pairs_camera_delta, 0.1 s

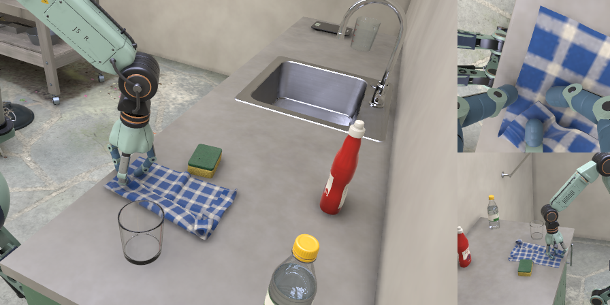R -234 47 851, -26 76 59, 80 51 -32, 31, tips 0 -26 147, 19 11 145, -20 12 145. Camera 1469, 11 -82 -56

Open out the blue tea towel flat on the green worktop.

position x=-6 y=+2 z=-2 rotation rx=+0.7 ry=-0.3 rz=-0.4 grip=+21 thumb thumb_x=+0 thumb_y=-4 thumb_z=+0 index index_x=+14 index_y=+9 index_z=+2 middle middle_x=-11 middle_y=+6 middle_z=+1
